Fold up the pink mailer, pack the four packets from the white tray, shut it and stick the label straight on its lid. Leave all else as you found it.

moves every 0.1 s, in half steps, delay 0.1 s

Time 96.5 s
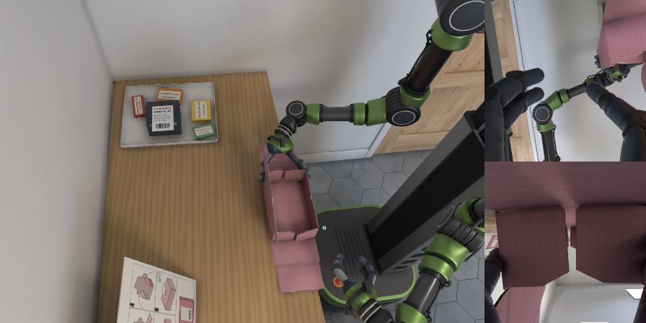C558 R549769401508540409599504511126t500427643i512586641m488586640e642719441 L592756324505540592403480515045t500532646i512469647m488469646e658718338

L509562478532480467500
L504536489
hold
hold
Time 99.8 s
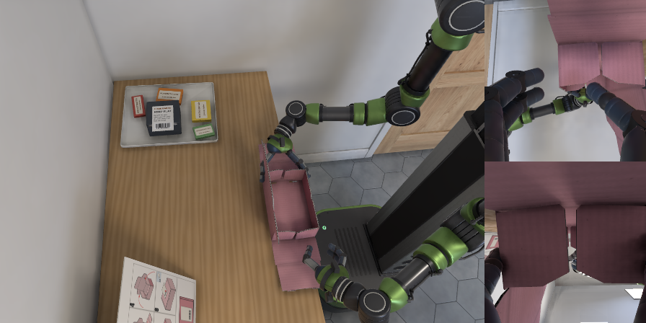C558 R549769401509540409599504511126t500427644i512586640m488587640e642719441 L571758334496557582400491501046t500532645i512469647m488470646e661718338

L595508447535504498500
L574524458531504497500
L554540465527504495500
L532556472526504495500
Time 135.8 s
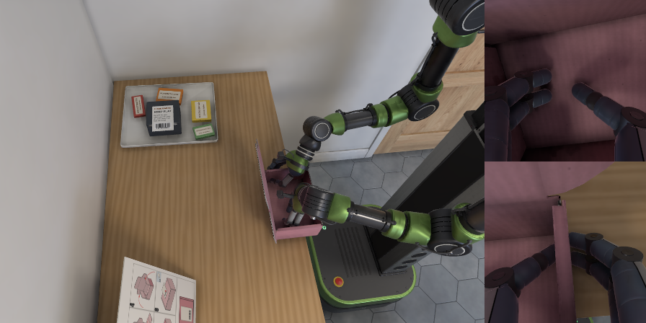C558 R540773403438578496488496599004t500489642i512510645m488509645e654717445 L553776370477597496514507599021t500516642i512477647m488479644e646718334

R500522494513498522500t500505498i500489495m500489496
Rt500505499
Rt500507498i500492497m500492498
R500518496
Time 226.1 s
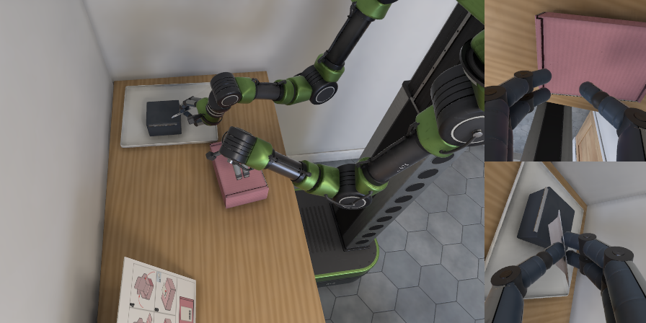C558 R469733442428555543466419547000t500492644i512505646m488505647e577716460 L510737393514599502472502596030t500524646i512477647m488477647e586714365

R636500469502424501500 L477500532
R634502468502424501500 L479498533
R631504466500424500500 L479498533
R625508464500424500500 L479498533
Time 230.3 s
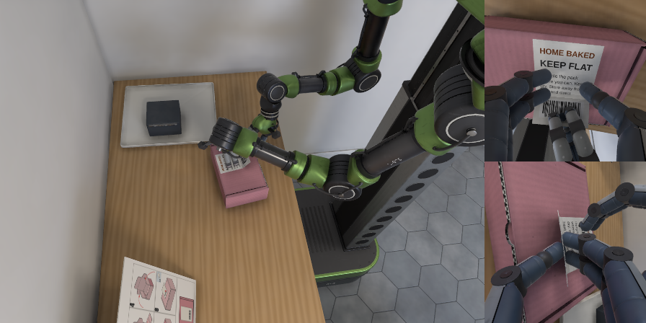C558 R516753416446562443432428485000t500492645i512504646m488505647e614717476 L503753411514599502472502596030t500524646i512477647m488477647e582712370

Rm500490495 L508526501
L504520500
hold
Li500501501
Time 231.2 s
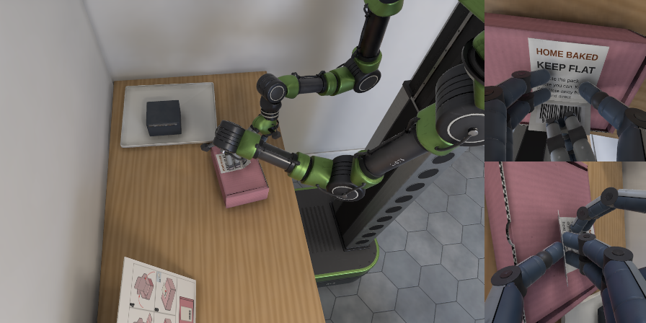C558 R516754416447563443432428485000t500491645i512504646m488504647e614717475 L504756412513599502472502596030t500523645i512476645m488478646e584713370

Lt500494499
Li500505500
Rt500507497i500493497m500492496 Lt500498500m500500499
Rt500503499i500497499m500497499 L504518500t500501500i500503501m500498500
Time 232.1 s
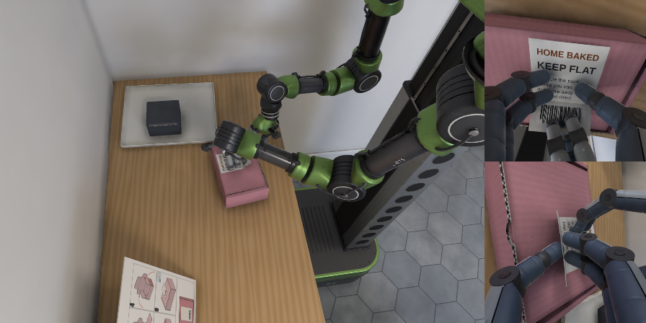C558 R516754416447562443432428485000t500490645i512506647m488506647e614717475 L504756412512599501472502596024t500519643i512476644m488480646e584713370

R526484506t500493500
R533482508t500495499
R541482511 L505528498
R543482512
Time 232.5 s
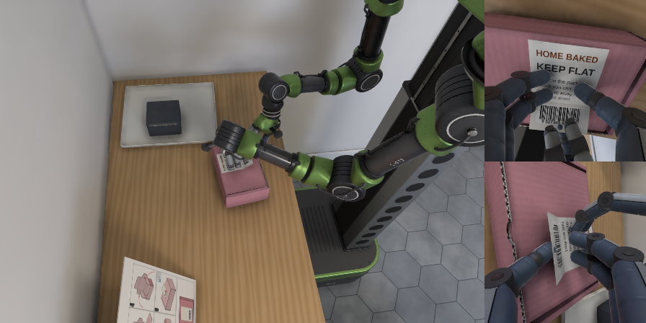C558 R518753416446562443432428485016t500480647i512513646m488513647e616717476 L504756412512599501472503596023t500518643i512477644m488479646e584713370

R544482513t500503498 Lt500504502m500499500
R543480512 Li500497503
R537482510t500506497 Lt500506503i500495503
R529486509t500506497
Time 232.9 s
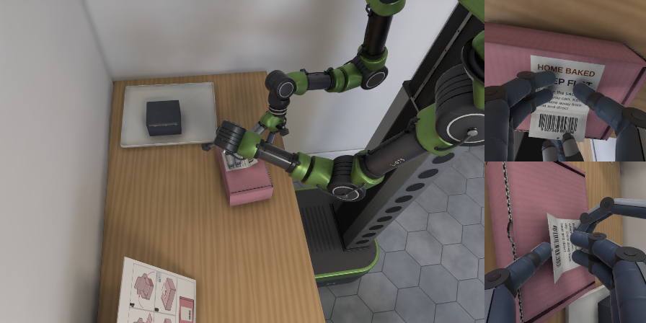C558 R522751418446562443433427486019t500478647i512514647m488514647e620716478 L505756412512599502472502596019t500517642i512482643m488480646e584713370

Rt500507497 Lm500498501
Rt500507497
Rt500503500
Rt500501501
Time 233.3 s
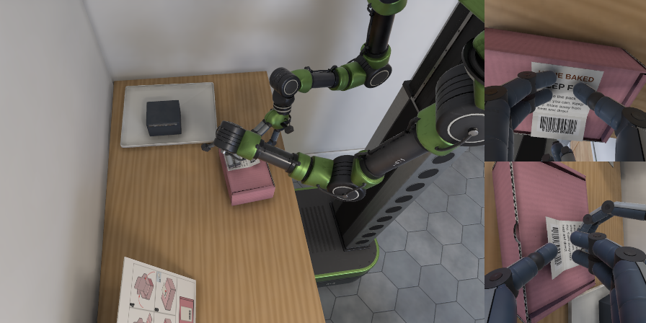C558 R526749419446562443432428485013t500484644i512514647m488514647e623715479 L504756412512599502472501596019t500517643i512483643m488479646e584713370

hold
hold
R496502499
R494502498
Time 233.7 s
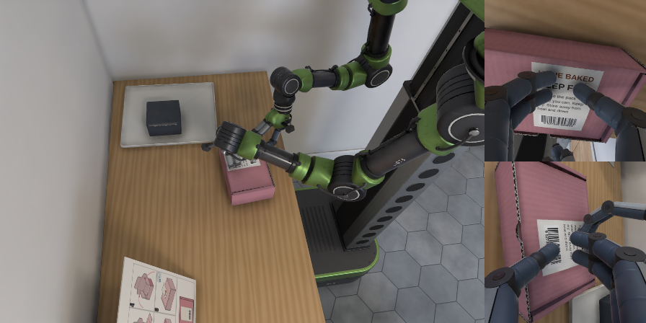C558 R526749419447562443432428485012t500485645i512514647m488514647e623715479 L504756412512599502472501596019t500517643i512483643m488479646e584713370

hold
R494502498
hold
hold
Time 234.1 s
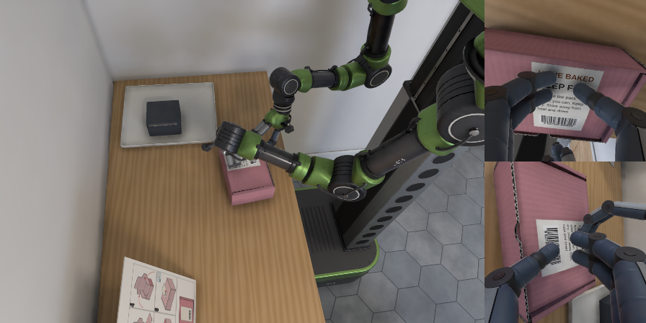C558 R526749419447562443432428485012t500485645i512514647m488514647e622715479 L504756412512599502472501596019t500517643i512483643m488479646e584713370

hold
R502486522 L505518498497504497500t500507503m500498501
R504468545 L508508501497506497500i500493503
R500454568503506503500 L516502504499506497500t500509503i500492503m500496501
R495448581504512506500 L525500507499506497500t500510503m500495501
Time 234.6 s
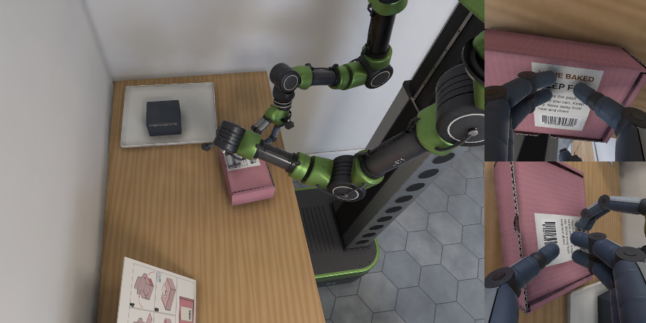C558 R526747423447562443432428485012t500485645i512514647m488514647e624715479 L504756412512599501474502597020t500517643i512482644m488478646e584713370

R487446591507516509500 L535502509t500510502i500492503
R483444596509520510500 L543504510t500509502i500493502m500498500
R479444599511522511500 L548504510t500508502i500493502
R479446595511524511500 L548506510
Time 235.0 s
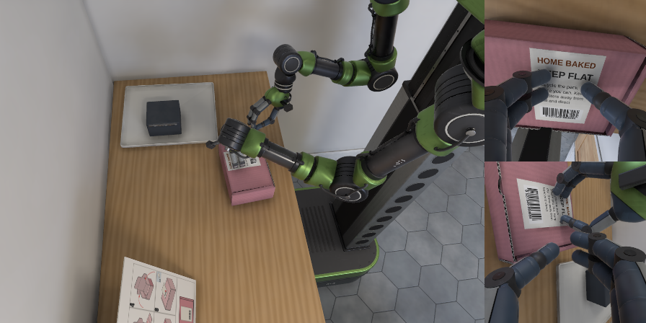C558 R524738437439562450434426488012t500485645i512514647m488514647e628714474 L509756413512599501476502597035t500527645i512476646m488474647e587714370

R484462569507518509500 L548506510i500495502
R491478540 L548506510t500501500
L548506510
L548506510t500499500
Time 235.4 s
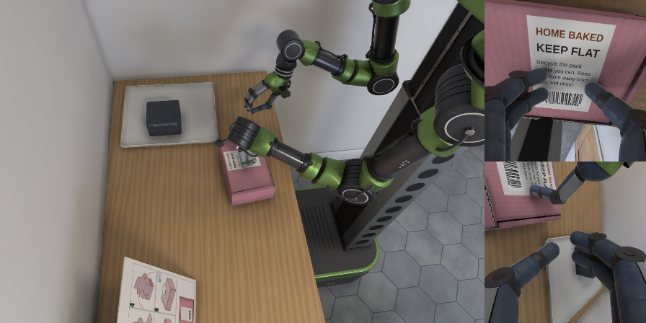C558 R521732448433561458436423491012t500485645i512514647m488514647e628714470 L516756415512599501476502597040t500530646i512472647m488474647e592716369

L547506512t500498500i500499501
L545506511
L538508508t500498499i500500501
L528504504i500501500
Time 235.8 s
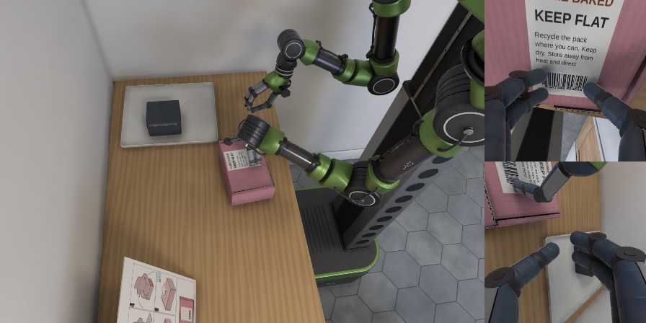C558 R521732448432561458437423492012t500485645i512514647m488514647e629714470 L522756417512599500476503597038t500528646i512472647m488474647e598717368

L519482501
L512458496
L512438475501498498500i500501500
L516432448500496500500
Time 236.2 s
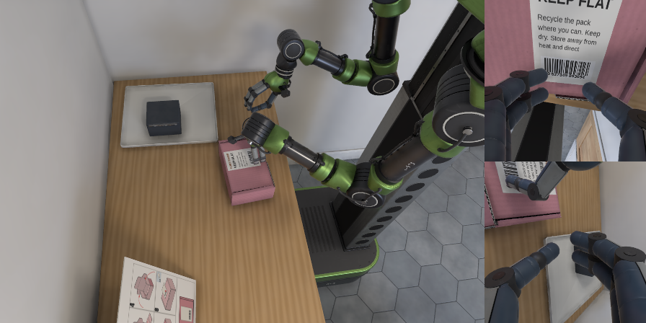C558 R521732448432561458437423492012t500485645i512514647m488514647e629714470 L525753417513599501476503597037t500527645i512473647m488474647e600717367

L523436417500494500500
L530440394497492501500
L533444380497490501500
L532448382496490500500
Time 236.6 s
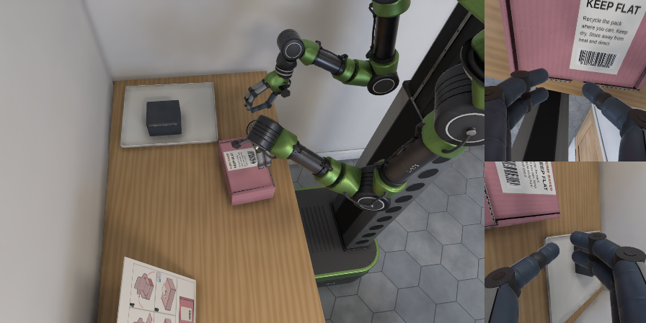C558 R521732448432560458437423492012t500485645i512514647m488514647e629714470 L527744406513599501473502596036t500527645i512474647m488474647e603718365

L525464413
L517480451
L508492479
hold
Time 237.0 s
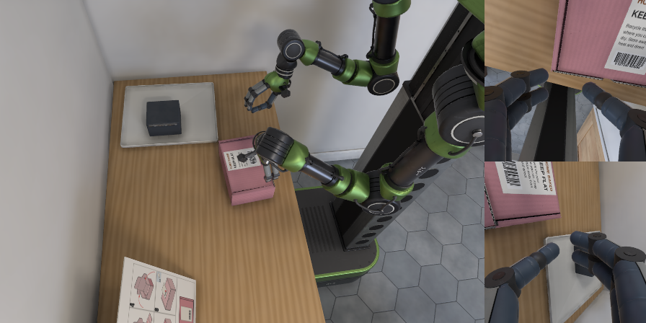C558 R521732448432561458437423491012t500485645i512514647m488514647e629714470 L532737391512599500469503595036t500527645i512474647m488474647e607718362

hold
L503498499500500500500
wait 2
R504498501 L502500501
R506496500
hold
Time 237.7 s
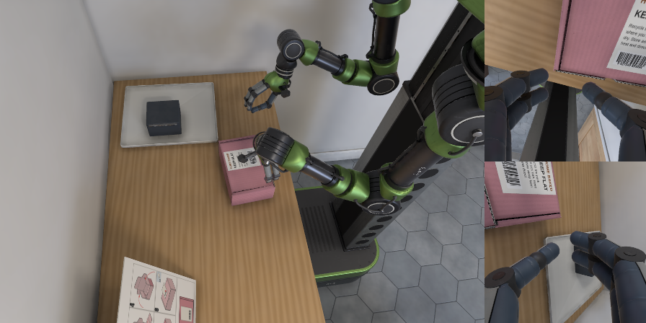C558 R521732448432561458437423491012t500485645i512514647m488514647e629714470 L532737390513599500469504595036t500527645i512474647m488474647e607718362

R506498500
hold
hold
hold
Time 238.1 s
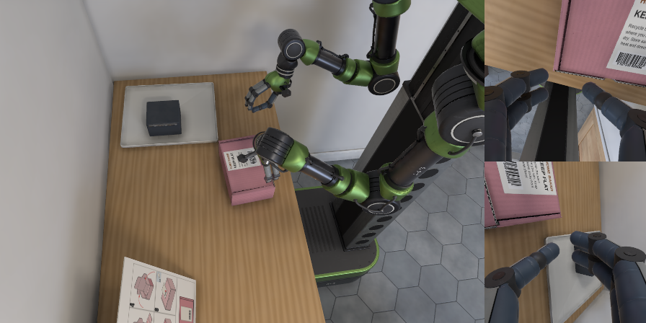C558 R521732448432561458437423491012t500485645i512514647m488514647e629714470 L532737391513599500469504595036t500527645i512474647m488474647e607718362

hold
hold
hold
hold
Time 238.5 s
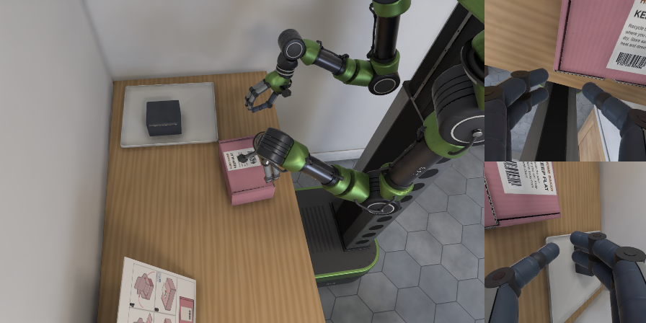C558 R521732448432561458437423492012t500485645i512514647m488514647e629714470 L532737391513599500469504595036t500527645i512474647m488474647e607718362

hold
hold
hold
hold
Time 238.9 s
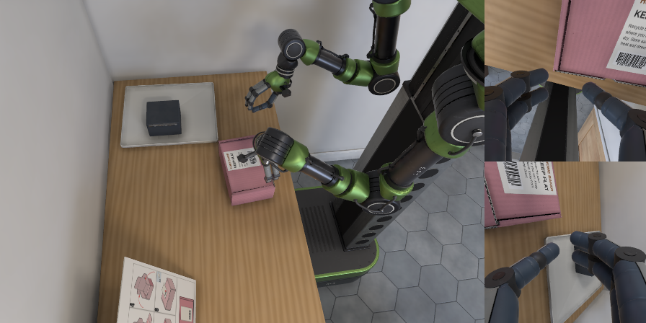C558 R521732448432561458437423492012t500485645i512514647m488514647e629714470 L532737391513599500469504595036t500527645i512474647m488474647e607718362

done
